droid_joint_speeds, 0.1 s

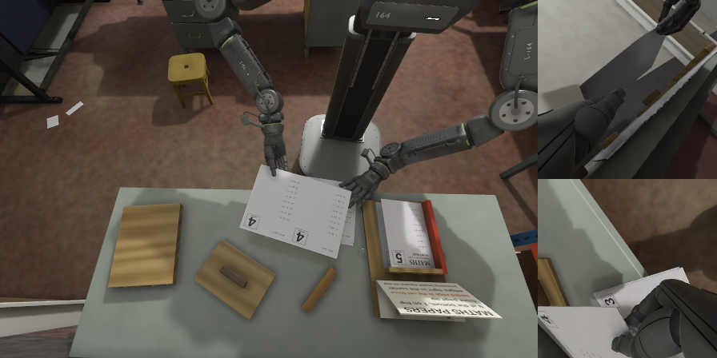R joints 18 72 -59 116 -4 -29 -110, 492 -284 833, 95 31 0, 2 -5 -100, 0, tips 13 33 105, 17 42 105, 4 43 104, -11 41 102, -24 40 92. L joints 51 17 -121 76 116 55 -41, 480 -49 703, 56 -43 -71, -56 43 -71, 25, tips 47 -87 63, 22 -121 81, 3 -128 87, -15 -122 82, -33 -103 71. Torso joints 714. Base. Camera 795 -216 1484, -40 -11 -91, -18 98 -4

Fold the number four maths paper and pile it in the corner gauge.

[0.17, -0.06, -0.18, 0.04, 0.15, 0.08, -0.32, 1.00, 0.000, 0.000, 0.000, 0.000, 0.000, 0.000, 0.000, 0.000, 0.000, 0.000, 0.000, 0.000, 0.000, 0.000, 0.000, 0.00, 0.00, 0.00, 0.00, 0.00, 0.00, 0.00, 0.68, 0.000, 0.000, 0.000, 0.000, 0.000, 0.000, 0.000, 0.000, 0.000, 0.000, 0.000, 0.000, 0.000, 0.000, 0.000, 0.000, 0.000, 0.000, 0.00]
